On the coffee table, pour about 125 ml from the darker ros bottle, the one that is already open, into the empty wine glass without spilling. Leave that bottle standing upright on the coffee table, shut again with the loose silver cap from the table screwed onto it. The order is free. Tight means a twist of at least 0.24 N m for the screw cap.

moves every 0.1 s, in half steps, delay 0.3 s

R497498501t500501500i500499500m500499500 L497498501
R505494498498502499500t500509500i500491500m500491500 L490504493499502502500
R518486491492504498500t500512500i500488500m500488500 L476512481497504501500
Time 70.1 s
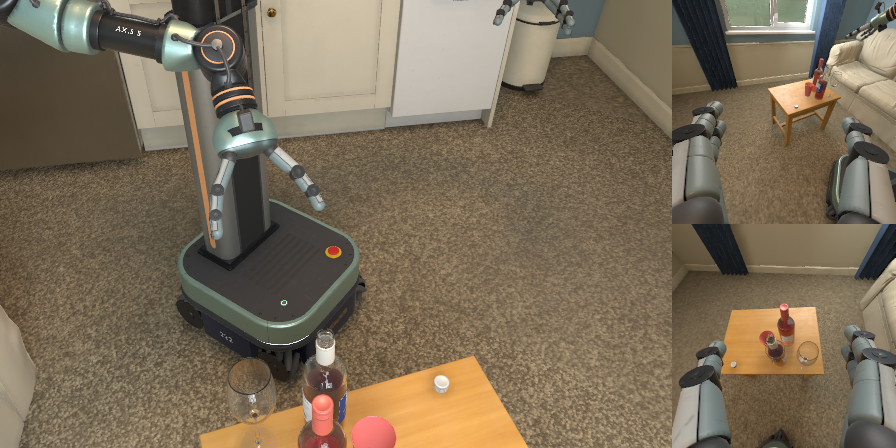C543 R478645404530565430407504463126t500425646i512574647m488574647e384589458 L608644559485530406401502517126t500575645i512426647m488426647e543603634

R533478487489508499500t500511500i500489500m500489500 L462522465496506503500
R546472489488510501500t500508499i500490499m500490499 L449528454494510504500
R552472495490510502500t500506500i500496500m500496500 L437532444493512505500
R550474503493508501500t500506500i500496500m500496500 L428532437493514505500
R542478505496506500500t500498500i500498500m500498500 L422530432490514506500
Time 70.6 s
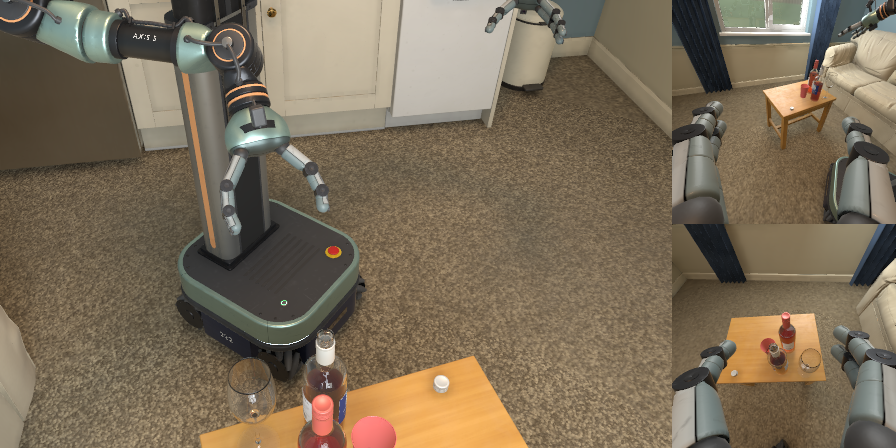C543 R485641401527560424405502468103t500439646i512559647m488559647e394605468 L600649552479527406402500521126t500575645i512426647m488426647e540608630

R527484504t500506502i500490501m500490501 L420524431490514506500
R513492504t500502500i500498500m500498500 L419518430491514504500
Rt500506500i500496500m500496500 L418514428489514504500
Rt500515499i500490500m500490500 L419508430489514504500
R498498499t500501500i500499500m500499500 L419504430489514504500
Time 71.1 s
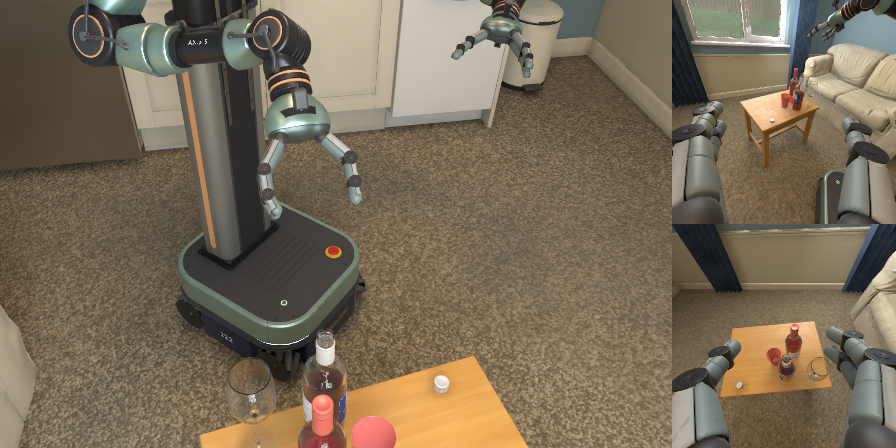C543 R495636402523557421404500472089t500445647i512551647m488551647e410617479 L579657533466517407406497534126t500575645i512426647m488426647e531617616

Rt500495499i500505499m500505499 L420500433489514504500
L420494431489514504500
L428490437489512504500
Ri500502500m500502500 L438488449490510502500
L452490462493508501500
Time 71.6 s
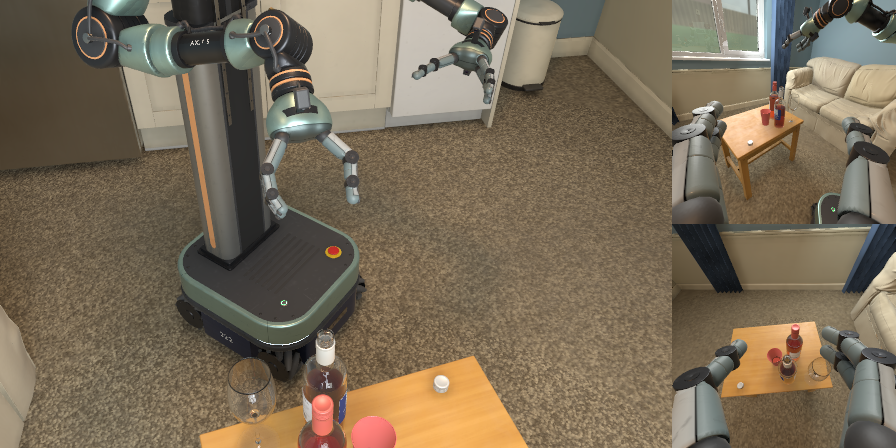C543 R495636402523557421404500472089t500446646i512552647m488552647e411617479 L557657513454506411411498546126t500575645i512426647m488426647e520623601

L466490474495506502500
L480494486497504501500
hold
hold
hold
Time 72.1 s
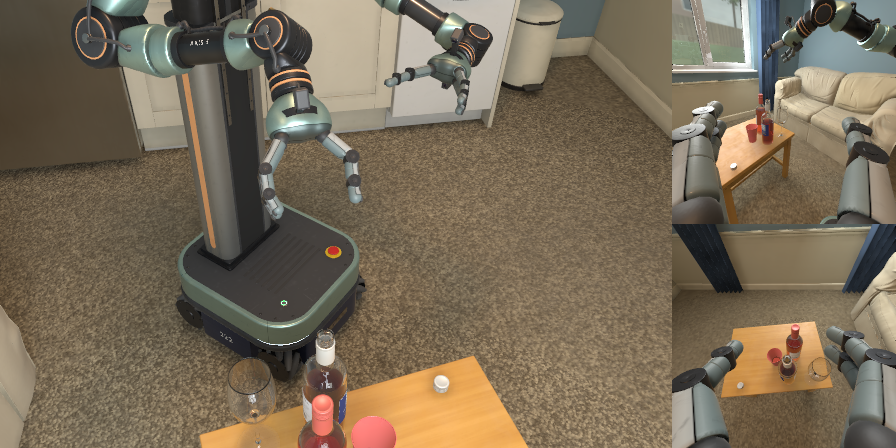C543 R495636402523557421404500472092t500445645i512554647m488554647e411617479 L545655503448499415415500552126t500575645i512426647m488426647e514624593

hold
hold
R498496504 L498496504
hold
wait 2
R498500504 L499500502
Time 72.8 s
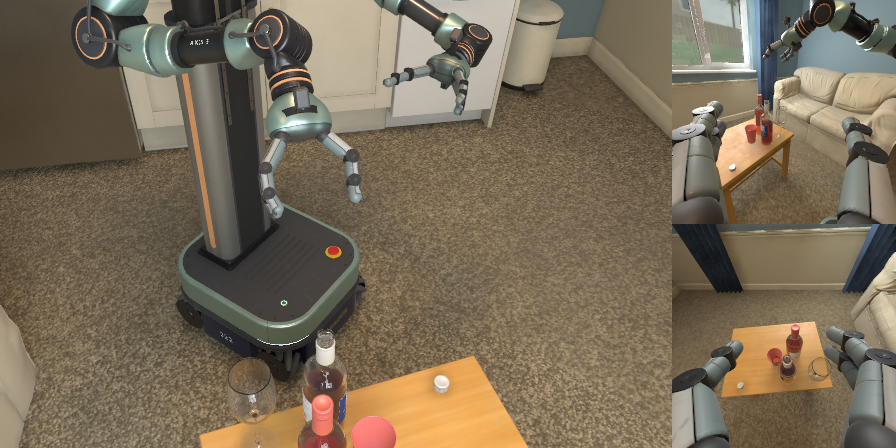C543 R495636402523557421404500472092t500445645i512554647m488554647e410617479 L545655503448499415415500552126t500575645i512426647m488426647e514624593

R498506504e502508501 L499506502e503508499
R499512502e503518499 L499512502e503516499
R499520502e503524499 L499520502e500524500
R499526502e503530499 L499528502e501530498
R497532501e503536499 L499534502e501536498
R497540501e502540501 L499538502e503540499
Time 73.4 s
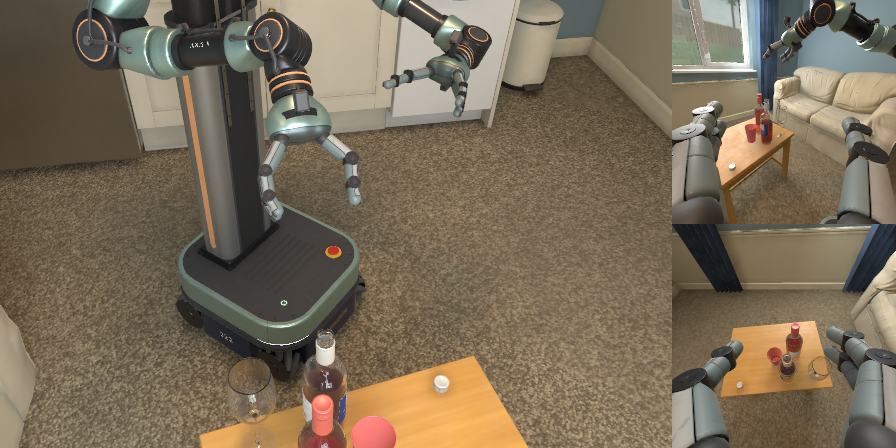C543 R495638402523557421404500472092t500445645i512554647m488554647e410621480 L545657503448499415415500552126t500575645i512426647m488426647e514627593

R499546502e503542504 L499546502e504540497
R499548502e504542506 L499550502e504540496
R499542502e503542504 L499542502e504540497
R499540502e502542501 L499538502e501540498
R499538502e503542499 L497538501e500540500
